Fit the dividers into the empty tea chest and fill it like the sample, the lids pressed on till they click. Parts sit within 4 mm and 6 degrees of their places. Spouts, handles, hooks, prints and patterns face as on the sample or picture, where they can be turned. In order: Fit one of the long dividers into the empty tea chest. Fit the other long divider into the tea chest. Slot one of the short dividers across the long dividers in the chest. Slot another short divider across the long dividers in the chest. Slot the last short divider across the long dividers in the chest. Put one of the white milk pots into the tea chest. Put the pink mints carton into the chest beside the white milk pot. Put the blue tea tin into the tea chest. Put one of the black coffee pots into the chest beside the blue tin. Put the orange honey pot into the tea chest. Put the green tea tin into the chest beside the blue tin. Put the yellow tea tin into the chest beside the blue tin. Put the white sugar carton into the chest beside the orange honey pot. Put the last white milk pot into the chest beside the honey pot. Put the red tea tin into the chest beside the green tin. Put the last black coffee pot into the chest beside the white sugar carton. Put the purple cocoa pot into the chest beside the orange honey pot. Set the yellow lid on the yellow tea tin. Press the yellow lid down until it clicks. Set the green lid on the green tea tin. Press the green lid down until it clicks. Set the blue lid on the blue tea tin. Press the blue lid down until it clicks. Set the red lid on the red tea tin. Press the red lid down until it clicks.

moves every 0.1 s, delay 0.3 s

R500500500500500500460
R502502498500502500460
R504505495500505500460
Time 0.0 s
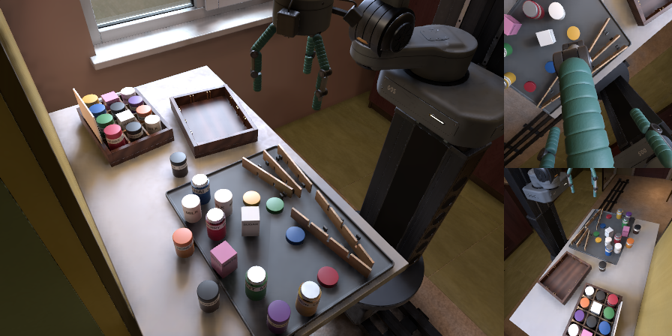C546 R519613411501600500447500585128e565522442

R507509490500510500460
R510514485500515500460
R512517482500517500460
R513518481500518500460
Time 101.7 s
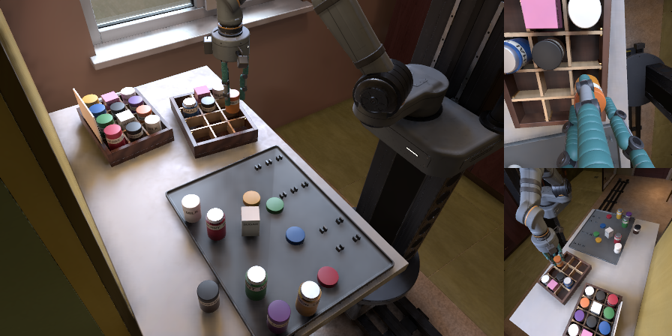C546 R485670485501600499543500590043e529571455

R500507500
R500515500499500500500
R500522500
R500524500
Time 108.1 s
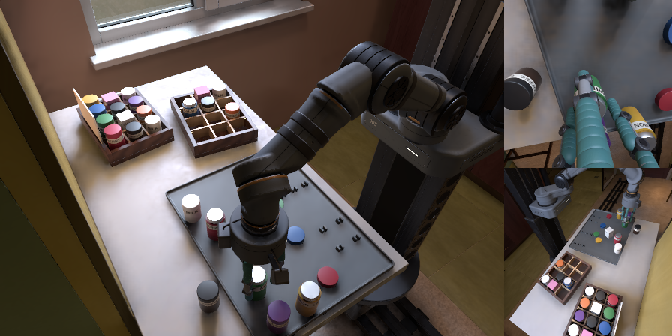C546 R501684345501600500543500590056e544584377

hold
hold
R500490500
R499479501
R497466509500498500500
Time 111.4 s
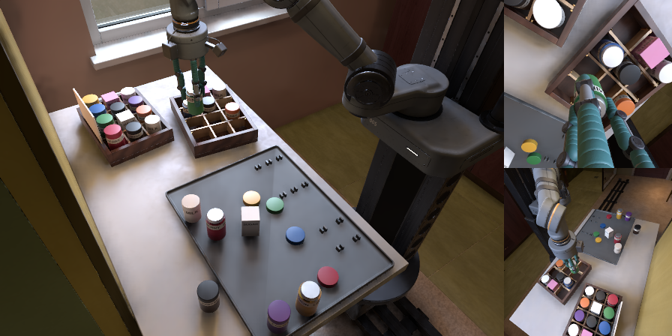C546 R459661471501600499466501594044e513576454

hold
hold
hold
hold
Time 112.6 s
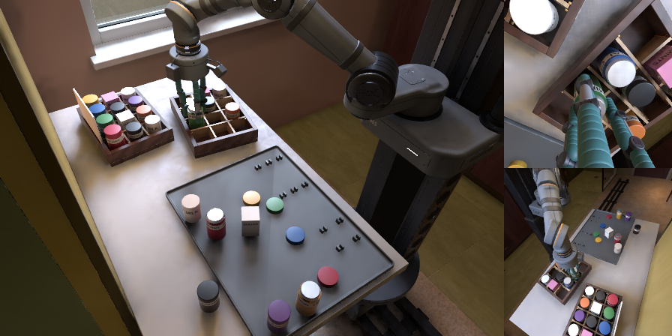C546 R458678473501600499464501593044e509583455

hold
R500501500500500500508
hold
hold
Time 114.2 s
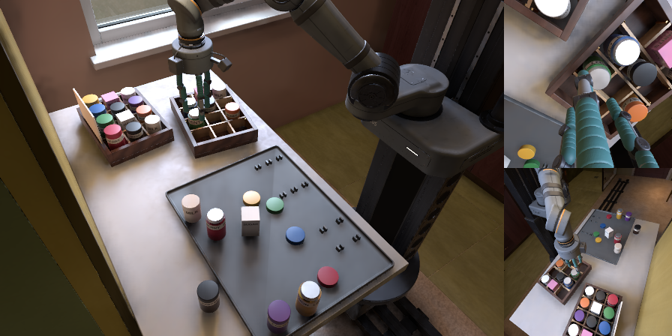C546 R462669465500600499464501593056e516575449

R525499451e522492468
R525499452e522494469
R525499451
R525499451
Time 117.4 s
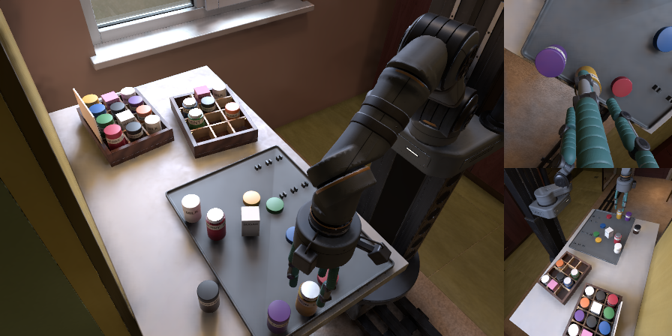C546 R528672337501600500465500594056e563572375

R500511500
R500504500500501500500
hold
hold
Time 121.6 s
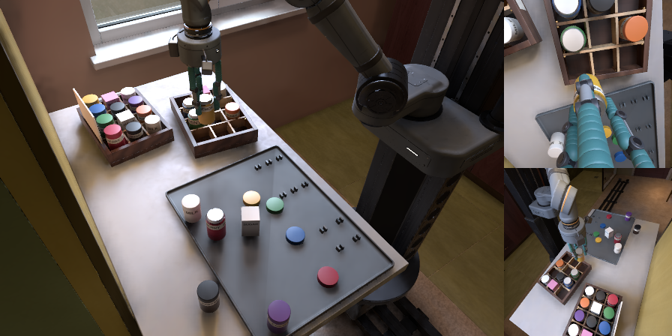C546 R467657459502600499555500583044e522570442

R475501550500511501500
R475502549500511501500
R477504545500510503500e482529537
R480506538501508505500
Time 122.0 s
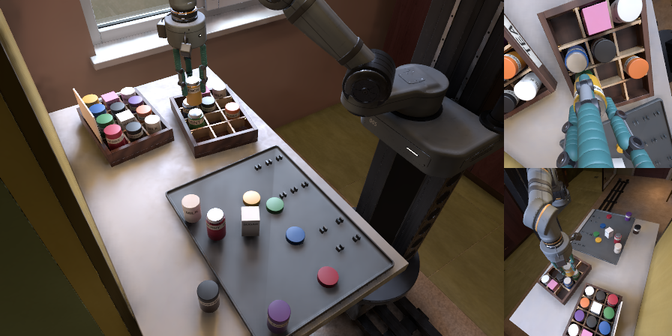C546 R456658481501600499568499573044e512578458

R488514523501505503500
R495522508500502500500
R497524501500500499500
R499520500500500499500
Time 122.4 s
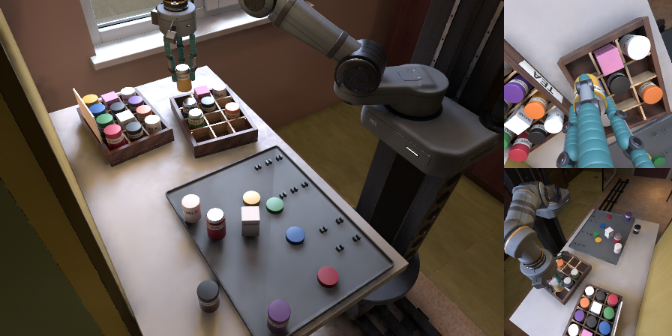C546 R447660499498600500577501563044e503590474

R500512500
hold
hold
hold
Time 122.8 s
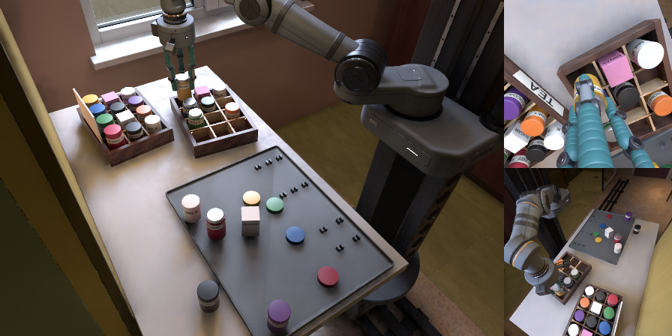C546 R447670500500600499578500562044e501596477

R500507500
R500515500499501500500
R500521500
R499523500500501500500
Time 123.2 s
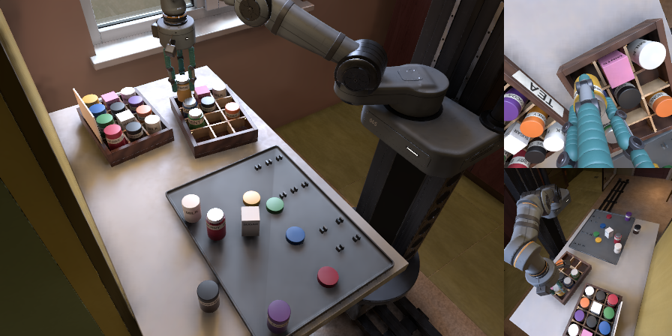C546 R446670499500600500578500563044e501596476

R500520499
R500513500
R500506500
hold
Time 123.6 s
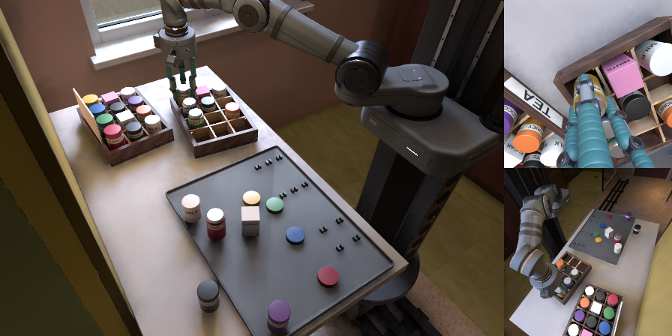C546 R447679499500600499579500562044e500600476

hold
R500500500500500500508
hold
hold
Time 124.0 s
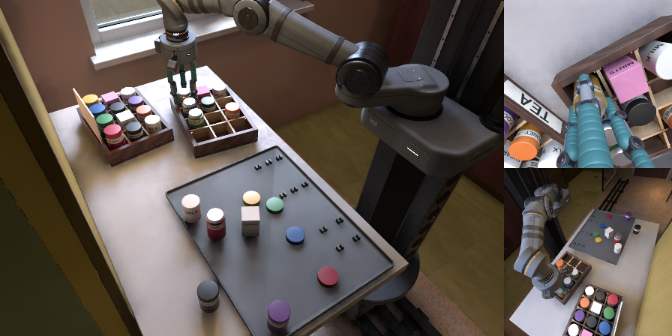C546 R447682499500600499579501561044e500602476

hold
hold
hold
R499495500
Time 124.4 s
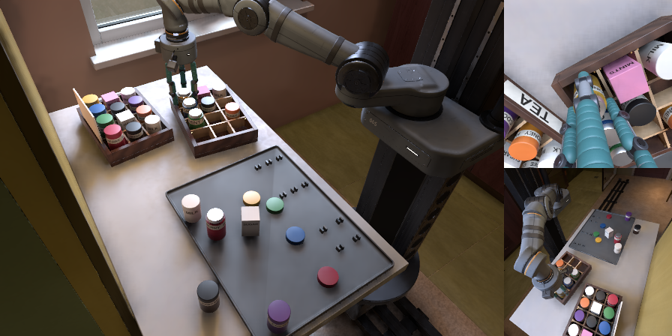C546 R447682499500600499579501561052e500602476

R500487500
R500478500
R500471500
R504473492500500500510
R510484479
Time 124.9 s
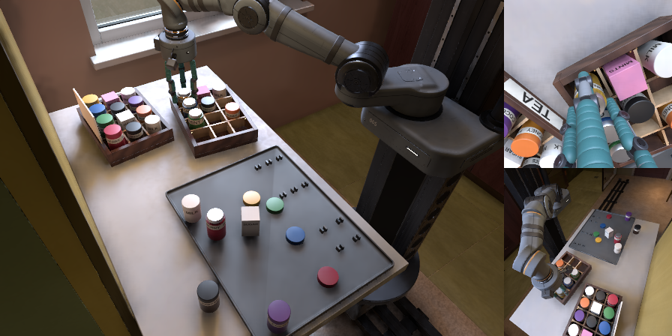C546 R446679499500600499579501561052e500600476

R516492463500501499500e514481465
R520495454
R522497451
R523498451500501499500
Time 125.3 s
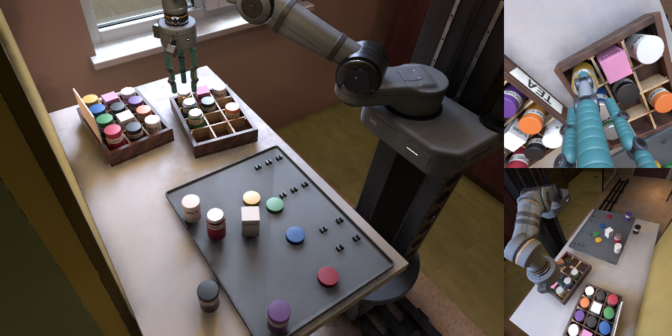C546 R448669496500600499579501561052e503593472

R523498451500502499500
R523499451
R523499450500501499500
R522499451500501499500
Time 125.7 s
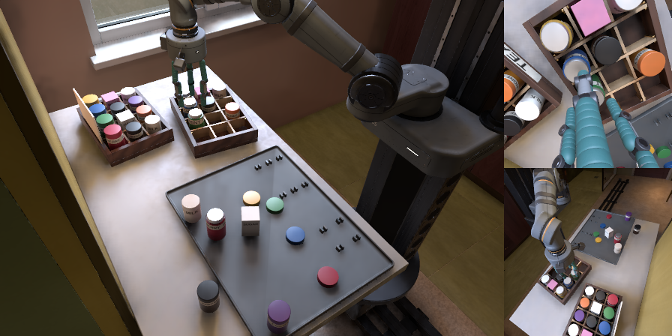C546 R457668475500600499580501560060e511584454

R522500450500502499500
R522500450
R522500450500501499500
R523500451500501499500
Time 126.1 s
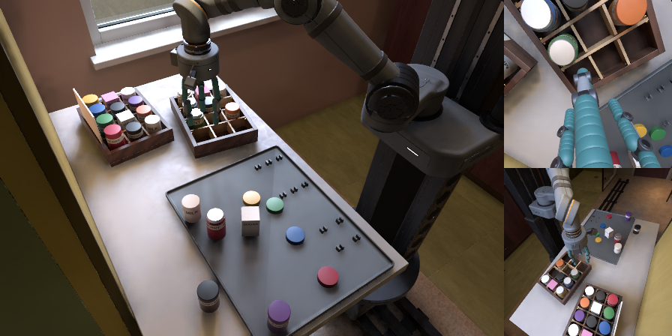C546 R467667454500600499581501559062e522577439

R522501451e521496471
R522501451500501500500
R522501451
R522501450500501499500
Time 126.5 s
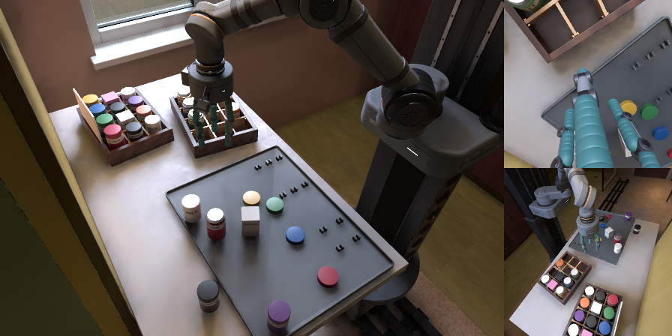C546 R476667433500600499582500557062e531573425

R522503451500502499500
R522505451
R521506452
R521508453499501500500
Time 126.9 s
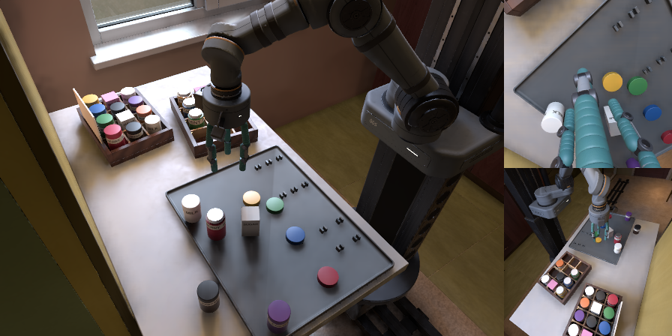C546 R486668412500600500583500556062e540571413

R517510461
R512512474
R506510487
R502505495
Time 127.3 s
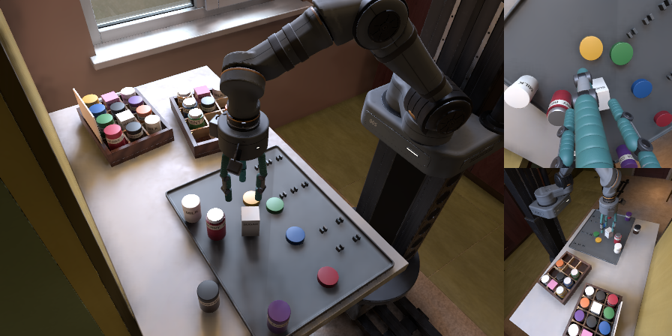C546 R494670393501600500584499554062e547571403

hold
R500500501500500500500
hold
hold
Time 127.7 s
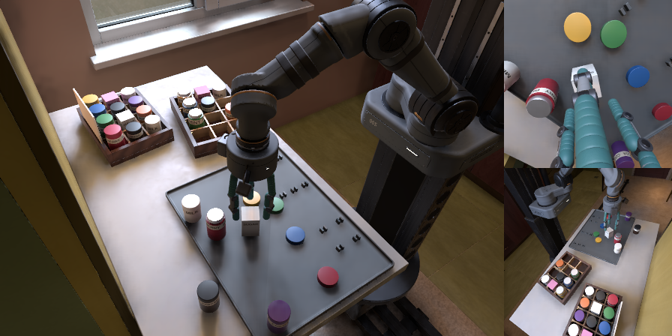C546 R498674384501600500584499553062e548573398

R499505500
R499511500
R500517500
R500519500
R500517500e497511498
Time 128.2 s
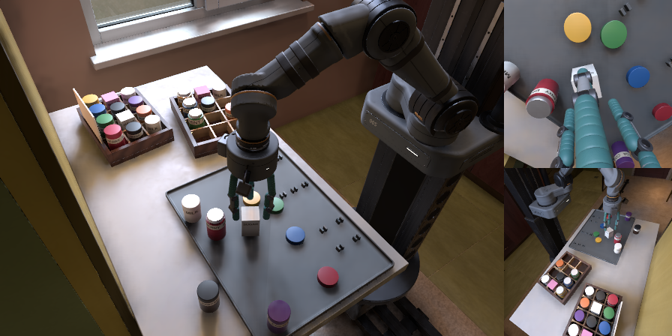C546 R498675384501600500584499553062e548573398

R500512500
hold
hold
R500500500
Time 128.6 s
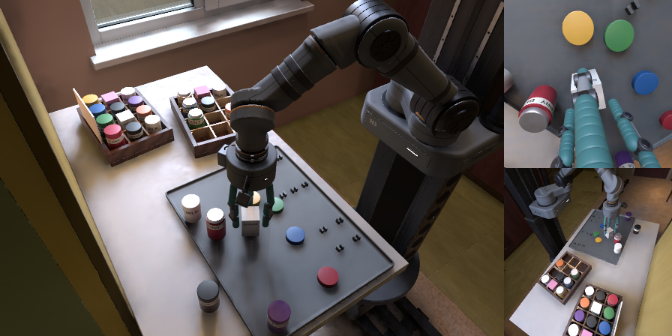C546 R498682384501600500585499553062e546577398

R500500500500500500484
hold
R500500500
hold
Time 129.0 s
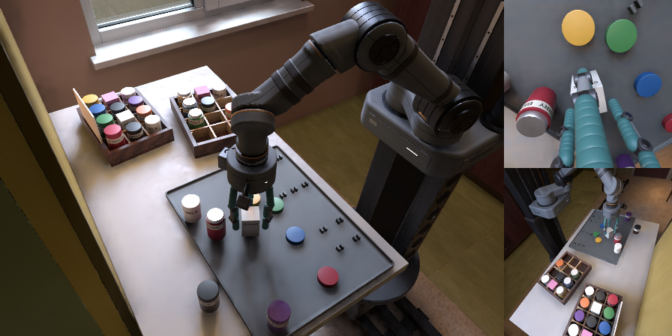C546 R498684384501600500584499553062e546578398

hold
hold
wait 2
R500491500
R500479501500499500500
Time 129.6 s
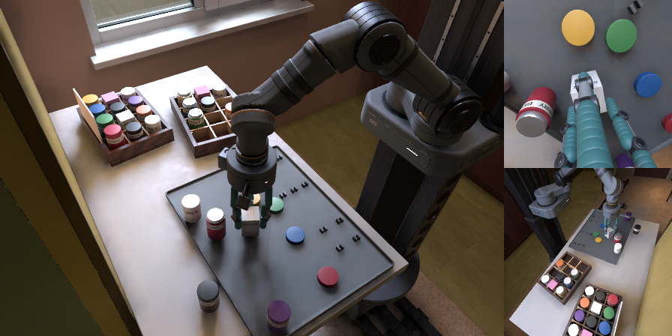C546 R498684384501600500585499553050e546578398

R498465507500496500500
R496456514500492500500
R494460524500487500500
R492470531500482499500
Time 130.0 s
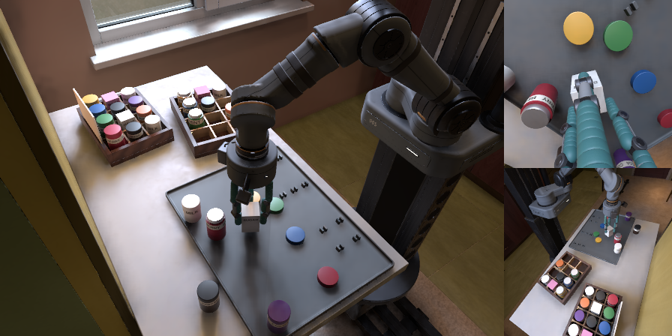C546 R498678384501600500584499555050e547576398

R491480534500481499500
R490486534500480500500
R491490534501481500500
R491491534501481500500
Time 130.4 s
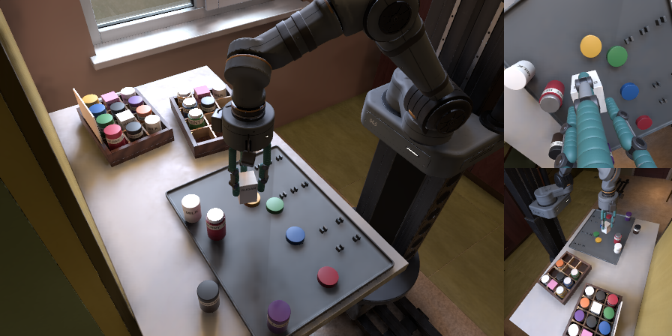C546 R496664393501600500573500568050e550568404

R491493533500481500500
R491495534500480500500
R491496534501480500500
R491497533501481500500
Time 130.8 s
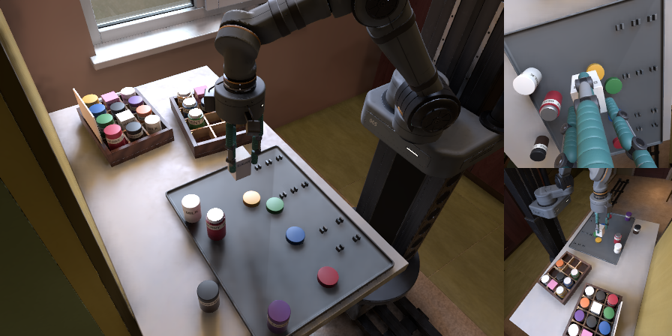C546 R492659407501600500550500586050e547565412

R491498533500481500500
R491499533500481500500
R491499534501481500500
R491500533501480500500
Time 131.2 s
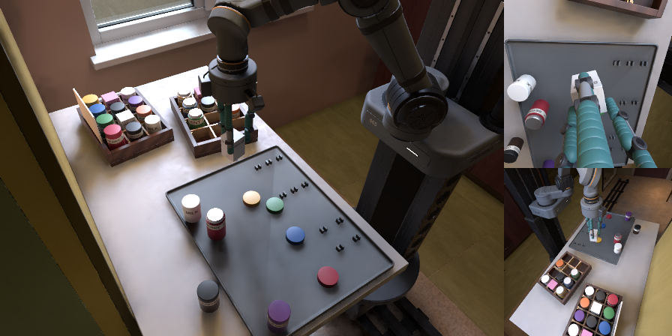C546 R488657424501600500520500598050e544564419

R491500533500480500500e490505517
R491500533500481500500
R491499534500481500500
R491500533500481500500
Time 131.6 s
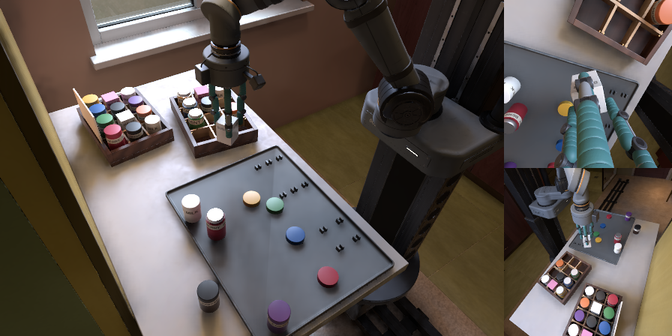C546 R484657438501600500490500600050e539564426

R491500533500481501500
R491500533500481501500
R491500533500480500500
R491501533501480500500
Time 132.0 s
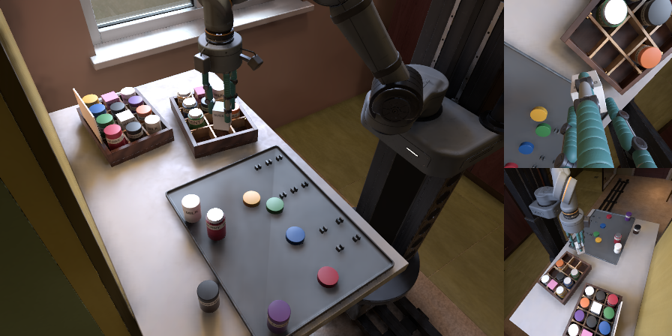C546 R480657452501600499463501593050e534566435

R491502534501481500500
R492502533500481501500
R492503530500482501500
R493505526500485500500
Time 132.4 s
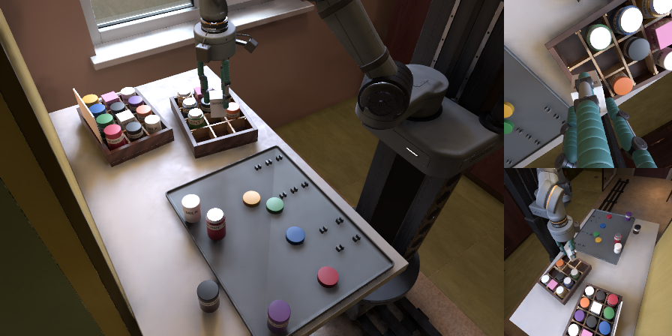C546 R476658466501600500438501578050e529568444

R495514515500491500500
R498523506
R500525501501499500500
R500520500
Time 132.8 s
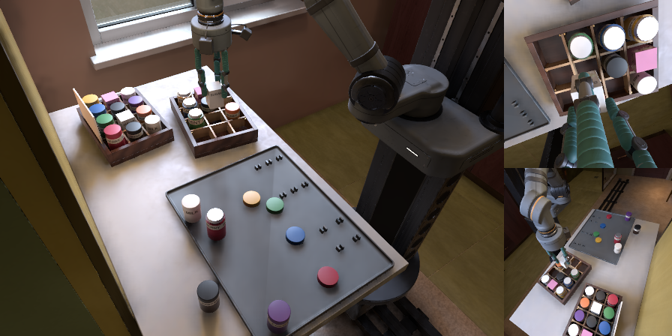C546 R473660479501600499421502561050e524570453

R500512500
hold
hold
hold
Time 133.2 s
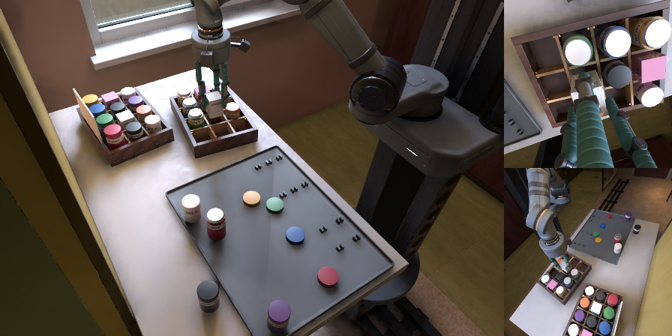C546 R472670479502600500420501560049e521574455

R501506500499502501500
R501513500498503502500
R500520500
R500523500e495514501
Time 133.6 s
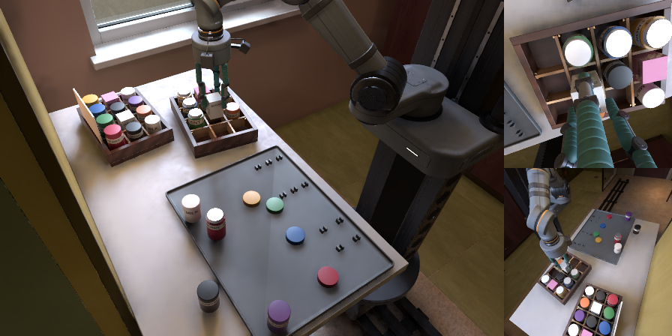C546 R472670479501600500420501560049e521574455

R500520500500501500500
R500514499
R500506500
hold
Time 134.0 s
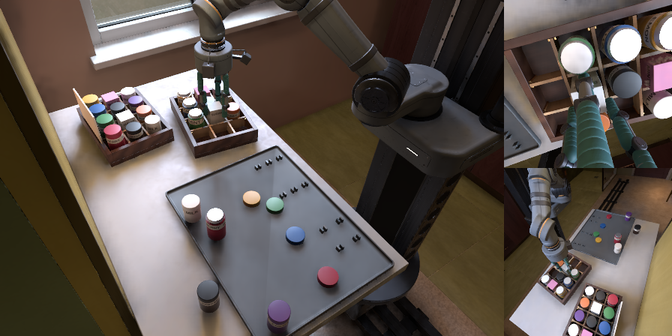C546 R473678479500600498421501562049e520578456

hold
R501499500500498500500
R501500500500498500510
R501500501500499500504
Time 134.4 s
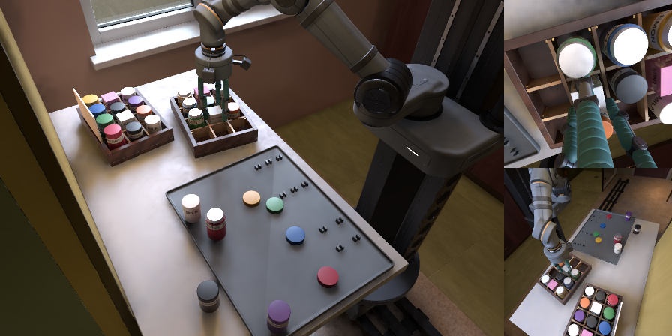C546 R473682479500600498422501563049e519580456

hold
hold
R500499500
R500492499
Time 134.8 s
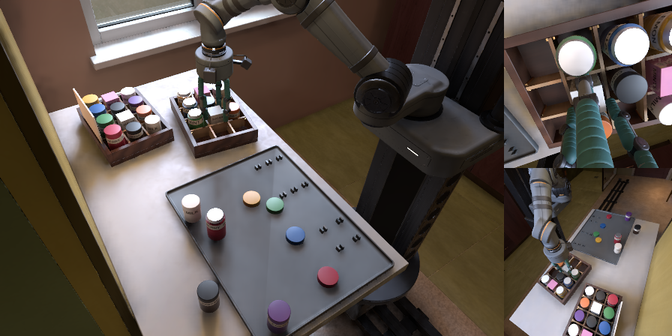C546 R473682479499600498421501561054e519580456

R500483499
R500474500
R500470498
R499477487
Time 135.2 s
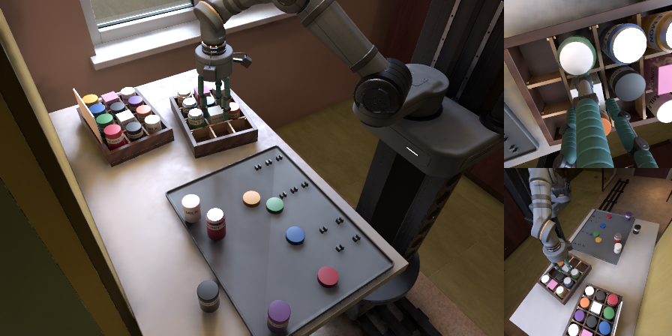C546 R473680479500600498421501561054e520579456

R497488472
R495494458
R494496451500501499500
R494497448
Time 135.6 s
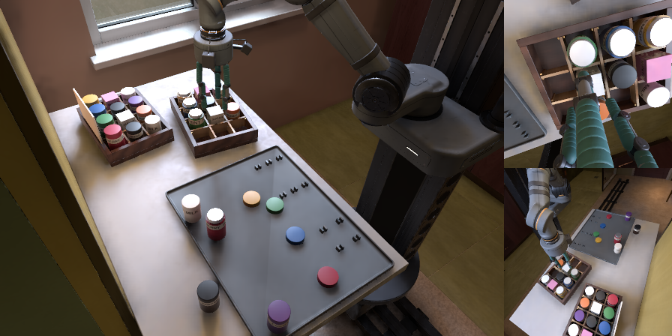C546 R473669476499600498421501561054e523574454

R494499448
R494500448500501500500
R493500448
R493500448500501500500
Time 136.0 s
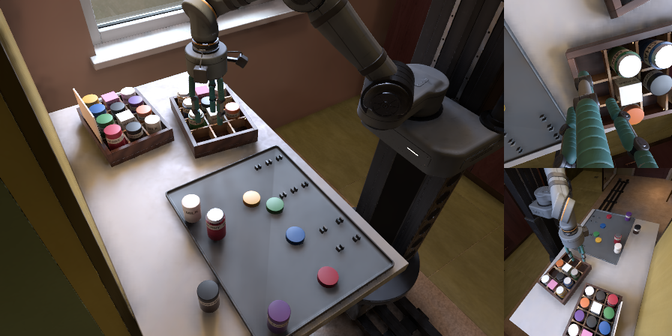C546 R470667458500600498421501562054e523572442

R494500448
R494500448
R494502448500500500500
R494503449500501500500e496514472
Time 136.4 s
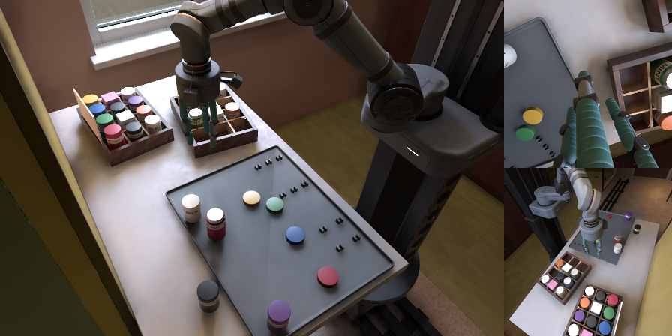C546 R467667433500600499422501563054e523573429

R494504448500501500500
R494507449
R494511455
R495515471
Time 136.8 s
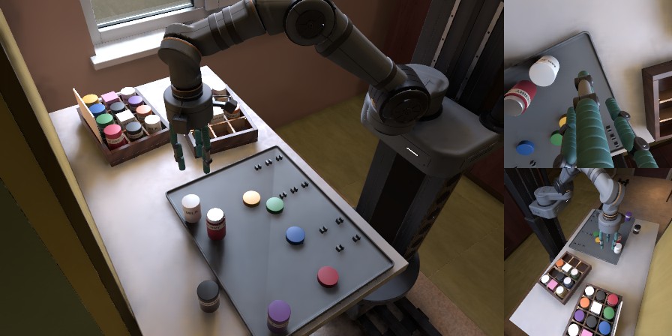C546 R465668411501600500423501564054e521577418

R498515486499501500500
R499509496
R499503500
hold
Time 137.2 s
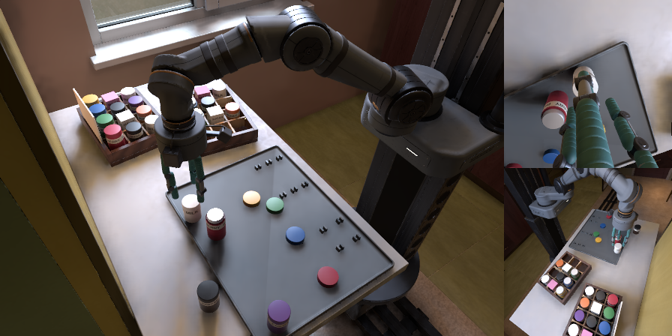C546 R463673395501600500423501564054e518584408

hold
R500505501
R501510501
R500516500
